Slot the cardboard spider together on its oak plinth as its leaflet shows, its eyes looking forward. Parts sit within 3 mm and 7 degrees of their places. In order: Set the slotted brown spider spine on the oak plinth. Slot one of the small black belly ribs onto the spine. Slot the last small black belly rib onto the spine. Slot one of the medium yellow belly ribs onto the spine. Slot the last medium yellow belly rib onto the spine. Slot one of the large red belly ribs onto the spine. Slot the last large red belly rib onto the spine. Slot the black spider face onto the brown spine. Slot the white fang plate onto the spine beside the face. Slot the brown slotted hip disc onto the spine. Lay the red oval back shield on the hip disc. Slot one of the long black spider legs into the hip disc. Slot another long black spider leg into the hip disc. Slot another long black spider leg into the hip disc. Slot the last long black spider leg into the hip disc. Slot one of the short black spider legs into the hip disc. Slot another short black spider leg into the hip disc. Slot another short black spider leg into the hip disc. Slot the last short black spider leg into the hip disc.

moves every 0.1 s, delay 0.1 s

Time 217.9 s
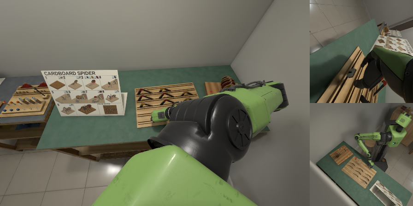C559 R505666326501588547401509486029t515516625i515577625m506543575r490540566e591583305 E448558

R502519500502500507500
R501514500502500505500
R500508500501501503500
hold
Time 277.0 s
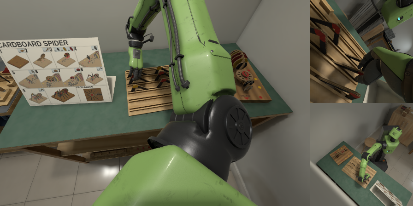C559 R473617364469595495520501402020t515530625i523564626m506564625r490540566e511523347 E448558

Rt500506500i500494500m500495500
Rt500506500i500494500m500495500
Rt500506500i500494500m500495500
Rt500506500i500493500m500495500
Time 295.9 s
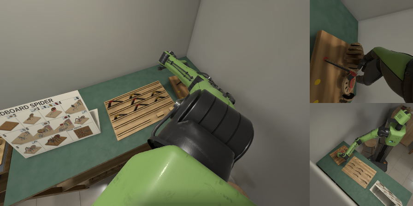C558 R553653400560573466543506590020t515530624i523564626m506564625r490540566e549602330 E448558

B500500535
R497500500 B500500551
B500500560
R498499499500499500500 B500500564
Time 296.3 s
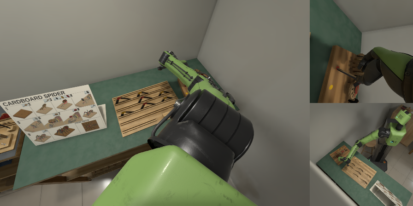C559 R553653400559573467543506590020t515530624i523564626m506564625r490540566e551602329 E448558

B500500562
B500500553
B500500540
R501500500 B500500521
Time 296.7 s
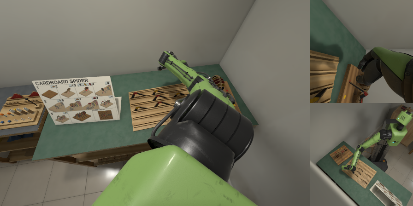C559 R553653400560573467543506590020t515530624i523564626m506564625r490540566e551602329 E448558

hold
R502500500500501500500
hold
R500500500
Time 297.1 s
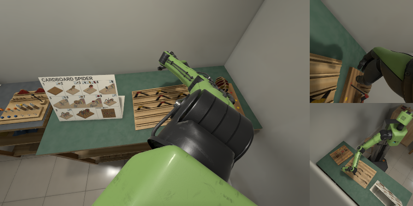C559 R553653400560573466543506590020t515530624i523564626m506564625r490540566e549602330 E448558

hold
hold
R486503498501497503500
R470507497502494506500
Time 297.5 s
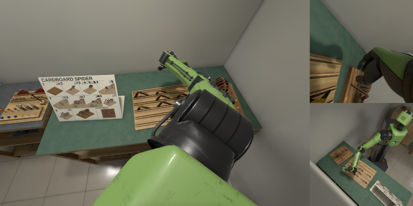C559 R553653400559573467543506590020t515530624i523564626m506564625r490540566e549602330 E448558

R459510495502492508500
R454511493502491509500
R452510492503491510500
R452509491503490511500
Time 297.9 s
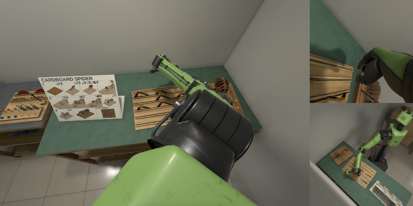C559 R535657398553581476531507595020t515530624i523564626m506564625r490540566e547607327 E448558

R452508489503490511500
R451507487503490511500
R451506486503490512500
R452505485502491512500
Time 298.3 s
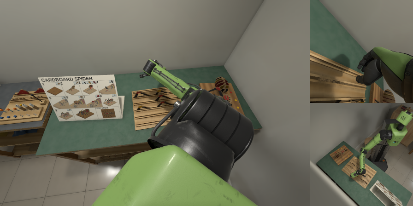C559 R514661394542590488515507599020t515530624i523564626m506564625r490540566e543613323 E448558

R453503484502491512500
R453501483503490513500
R453500481503490513500
R455499480502491513500
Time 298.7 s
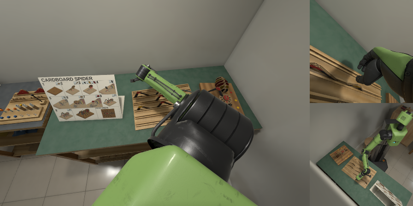C559 R493662387526597497499504600020t515530624i523564626m506564625r490540566e539618317 E448558

R459498480502492512500
R464498481502493511500
R471498485501494509500
R478498488501495507500
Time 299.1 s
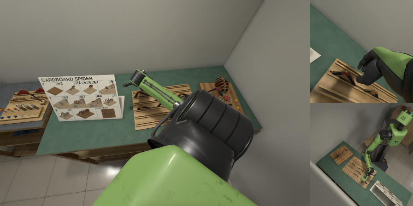C559 R476661379509600502487499599020t515530624i523564626m506564625r490540566e535623311 E448558

R487499493
hold
hold
hold
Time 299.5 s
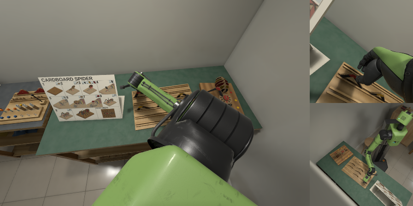C559 R471661377504600502484498599020t515530624i523564626m506564625r490540566e533625309 E448558

hold
hold
R499500500500500500500
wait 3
R500511501499499500500
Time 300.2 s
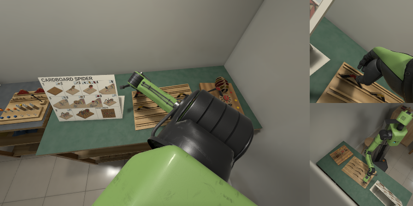C559 R471661377504600502484498599020t515530624i523564626m506564625r490540566e533625309 E448558

R500522502499499501500
R500523501499499501500
R500517500
R500509500
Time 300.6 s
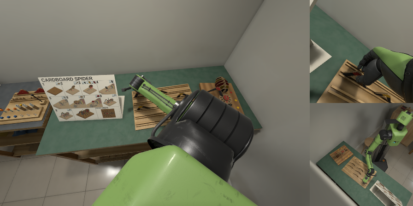C559 R471669377504600501482500598020t515530624i523564626m506564625r490540566e533626308 E448558

R500503500500500500500
hold
hold
Rt500504500i500494500m500496500
Rt500505500m500495500
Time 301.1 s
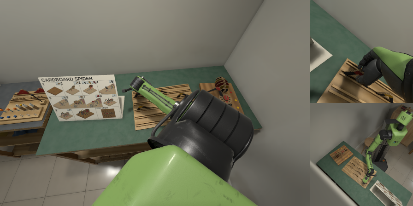C559 R471670378503600500482500598019t515530624i523564626m506564625r490540566e532626307 E448558

Rt500505500i500493499m500495500
Rt500505500i500493499m500495500
Rt500504500i500494500m500495500
Rt500504500i500495500m500495500
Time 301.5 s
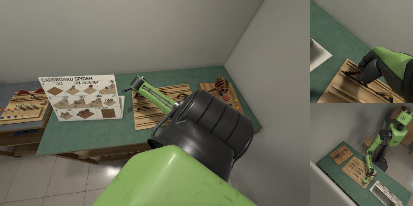C559 R471670378503600500482500598006t515536624i524555625m506557625r490540566e532626307 E448558

Rt501500500i500501500m500495500
Rt500503499i500498499m500499499
Rt501508497i499496498m500499498r500500499
Rt501513496i499493498m500497498r500500497
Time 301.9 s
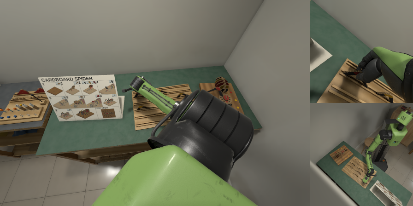C559 R471670378503600500482500598004t515536625i524554626m506554625r490540566e532626307 E448558

Rt501513496i498493498m499495498
Rr500500497
Rt501511496r500500497
hold
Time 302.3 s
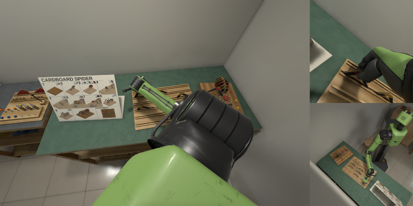C559 R471670378503600500482500598002t515537624i524554626m506554625r490541563e532626307 E448558

Rr500500497
hold
Rr500501497
R500499499
R500496499e500496500
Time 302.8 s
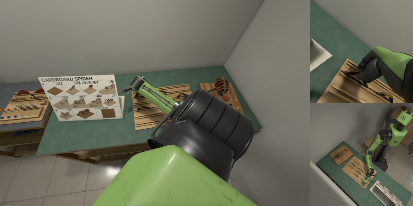C559 R471670378503600500482500598002t515537624i524554626m506554625r490541558e533626307 E448558

R500490500i499493497m500496498r500501498e500490500
R500482500e500483500
R500476500e500479501
R499473500e500478501
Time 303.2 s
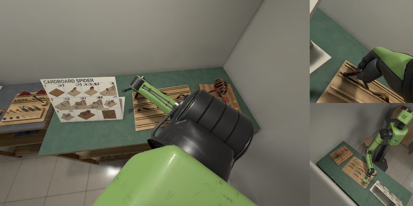C559 R471669377504600501482500598001t515537624i524553625m506554625r490542556e533627307 E448558

R499475500e500478501
R500478500e500479500
R500479500e500479500
R500478500e500479500
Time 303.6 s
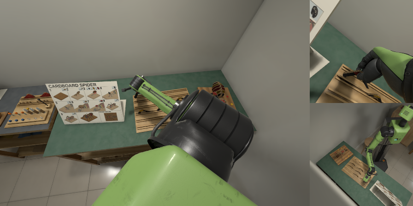C559 R471668378504600501482500598001t514537624i524553625m506554625r490542556e533627308 E448558

R500479500e500479500
R500479499e500479500
R500480499e500479500
R500482500e500479499
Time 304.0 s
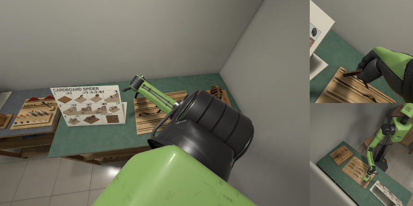C559 R471668377504600501482500598001t514537624i524553625m506554625r490542556e533627307 E448558

R500487500e500482499
Re500490499
R500499500
hold
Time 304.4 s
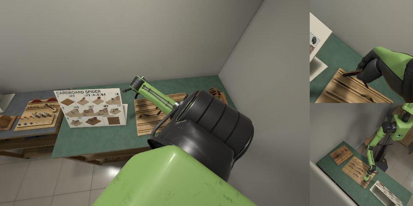C558 R471670378503600500482500598001t514537624i524553625m506554625r490542556e532626307 E448558

hold
hold
hold
B500500493
B500500480
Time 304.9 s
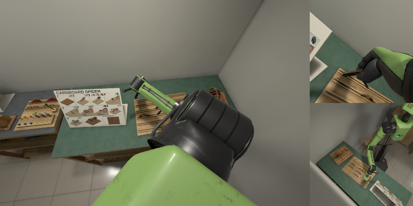C559 R471670377504600500482500598001t514537624i524553625m506554625r490542556e532626307 E448558

R501500500 B500500464
B500500450
R502499500 B500500439
B500500432
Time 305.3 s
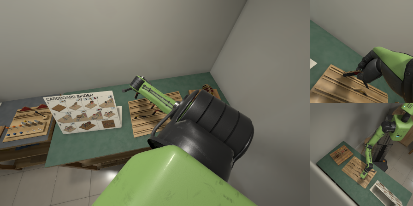C559 R471670378504600501482500598001t514537624i524553625m506554625r490542556e533626307 E448558

R501500499 B500500429
B500500430
B500500434
B500500442
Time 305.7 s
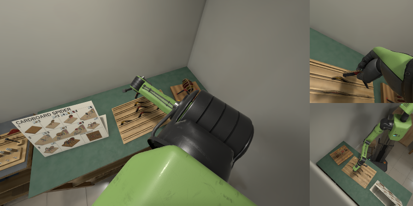C559 R471670377504600501482500598001t514537624i524553625m506554625r490542556e533626307 E448558

B500500452
R499499500 B500500465
R498499500 B500500481
hold
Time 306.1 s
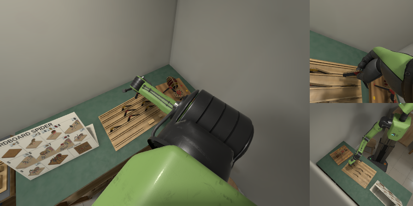C559 R471670377503600501482500598001t514537624i524553625m506554625r490542556e533626307 E448558

R498500500
hold
hold
hold
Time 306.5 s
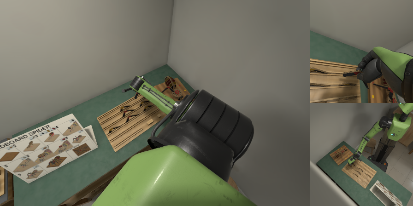C559 R471670377503600500482500598001t514537624i524553625m506554625r490542556e533626307 E448558

R516503498502504502500
R532506496504507505500
R544508494505509507500
R549507494505509508500
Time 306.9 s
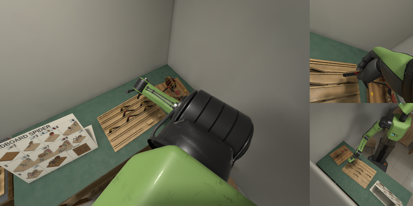C559 R478671377500600503488497599001t514537624i524553625m506555625r490542556e541625306 E448558

R550506494504509507500
R547506495503509507500
R545506497502508506500
R545505499501508506500
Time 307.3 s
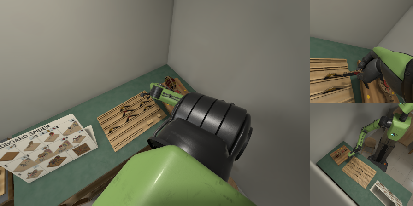C558 R498674375490599510502490599001t514537624i524553625m506555625r490542556e564615305 E448558

R544505500500508506500
R545505500499509505500
R545505501498509505500
R545505503497509505500
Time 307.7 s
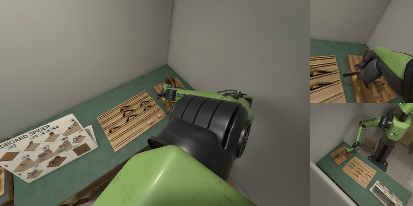C559 R517676375483598512515491598001t514537624i524553625m506555625r490542556e579599309 E448558

R547506506497511504500t503511497i498493498r500501500
R549507509497513504500
R549507513498514505500
R549507516499514505500
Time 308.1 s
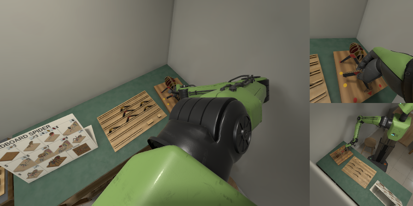C559 R537679377478597511531496595002t515537624i524553626m506554625r490543556e585585314 E448558

R545506517500514504500
R539505516502513504500
R531503513502511503500
R523501510502509502500
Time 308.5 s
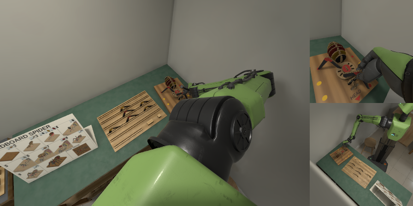C559 R557681385473595516549499587002t515537624i524553626m506554625r490543556e585581315 E448558

R513501505
hold
hold
R499499500
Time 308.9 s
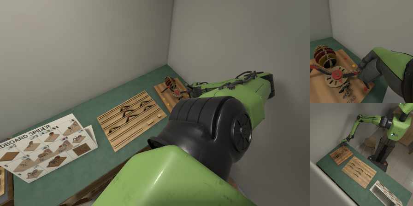C559 R563682387473594520556499583002t515537624i524553626m506554625r490543556e586582314 E448558

hold
R500500500
R500501500500501500500
hold
R499500500500500500500t502511497i498492497
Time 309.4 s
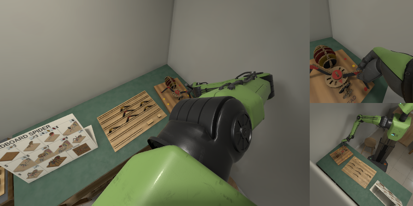C559 R563682387473594521557498582002t515537624i524553626m506554625r490543556e586582314 E448558

hold
hold
R500500501500500502500
R501501502500500503500
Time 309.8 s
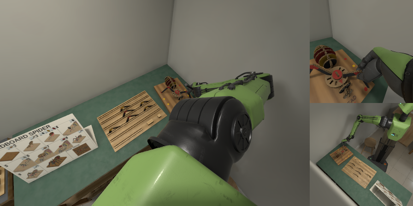C559 R563682387472594520556499583002t515537625i524552626m506554625r490543556e586583314 E448558

R501501502500499503500
R501501502500499502500
R501500501500500501500
R500500500
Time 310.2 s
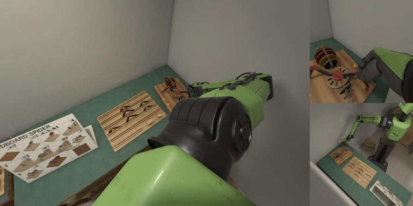C559 R563683388469593520556501583002t515537625i524552626m506554625r490543556e585583314 E448558

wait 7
R500500499
hold
hold
hold
R500501499e500501501
R500507499e500506501
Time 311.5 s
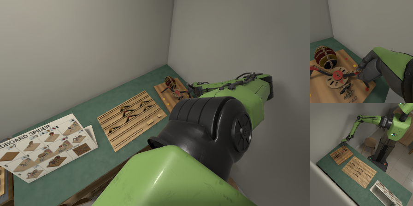C559 R563683388469593520556501583002t515537625i524552626m506554625r490543556e585583314 E448558

R500512500e500511501
R500512501e500511501
hold
hold
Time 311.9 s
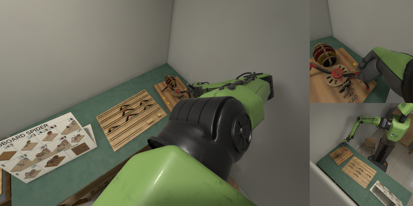C559 R563682388469593520556501583002t515537625i524552626m506554625r490543556e585583314 E448558

hold
hold
hold
hold
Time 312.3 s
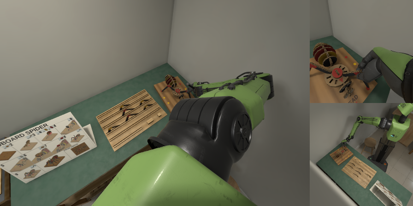C558 R563682388469593520556501583002t515537625i524552626m506554625r490543556e586583314 E448558

hold
hold
R499500499
R499502499
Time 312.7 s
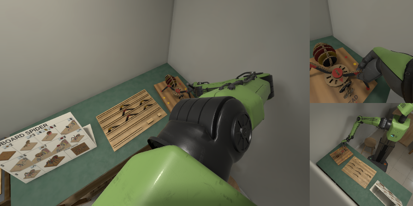C559 R563682388469593520556501583002t515537625i524552626m506554625r490543556e585583314 E448558

R500505500e500504500
R500506500e500505502
hold
hold
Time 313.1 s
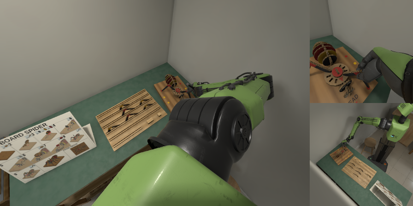C559 R563682388469593520556501583002t515537625i524552626m506554625r490543556e586583314 E448558

hold
hold
Rm500497499
Rt501506498i499497498m500498499
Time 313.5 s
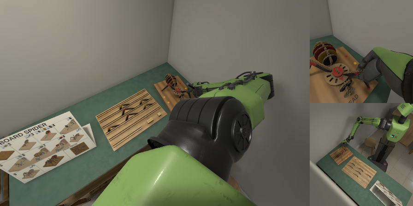C558 R563682388469593520556501583002t515537625i524552626m506554625r490543556e586582314 E448558

Rt500499500i500501500m499500500
Rt500498500i500502500m500502500
Rt500497500i500503500m500503500
Rt500496500i500504500m500504500
Rt500493500i500510500m500508500r500499503
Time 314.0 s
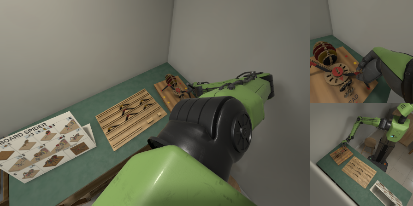C559 R563682388469593520556501583006t514534625i524555626m506556625r490543556e586583314 E448558

Rt500495500r500499505
Rt501498500r500499505
Rr500499505
Rr500499504
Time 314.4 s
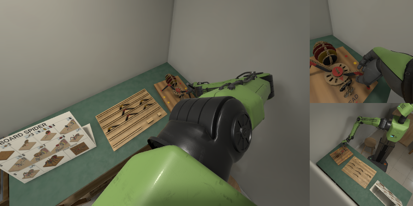C559 R563682388469593520556501583020t515529625i524564626m506564625r490542560e586583314 E448558

Rr500498504
hold
hold
R501491500500501500500
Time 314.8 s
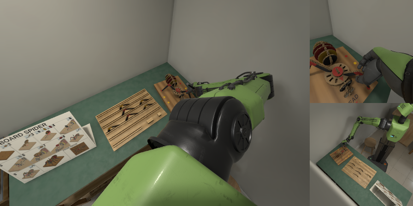C559 R563682388469593520556501583020t515529625i524564626m506564625r490540565e586583314 E448558

R499482501499500499500
R492480503497494498500
R484484503496489497500
R472490495495486497500
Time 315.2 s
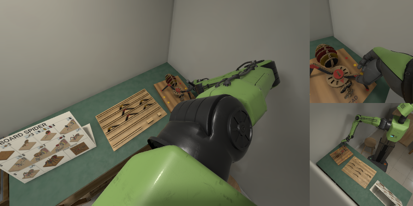C558 R562677389469594517554502584020t515529625i524564626m506564625r490540566e584573321 E448558

R464495484494485497500
R462499474495486498500
R463502468496487498500
R466502465498488498500
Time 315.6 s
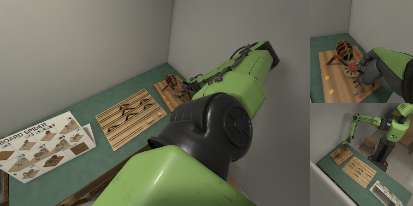C559 R548674382471596504535507593020t515529625i524565626m506564625r490540566e580565328 E448558

R467501463499488497500
R468499464500488496500
R469497466501487495500
R474497472502487495500
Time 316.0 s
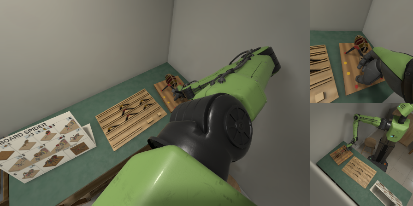C559 R534675367476597497518507598020t515529625i524565626m506564625r490540566e582568325 E448558

R478499480503487495500
R483502487503488496500
R487504492502489497500
R491504496502491498500
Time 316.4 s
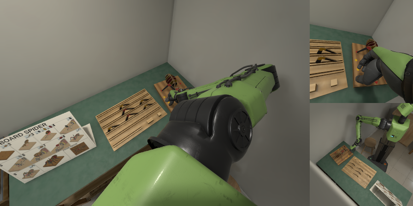C558 R524674358484599497500503600020t515529625i524565626m506564625r490540566e586578317 E448558

R493504498501493498500
R496502499501496499500
hold
R499500500
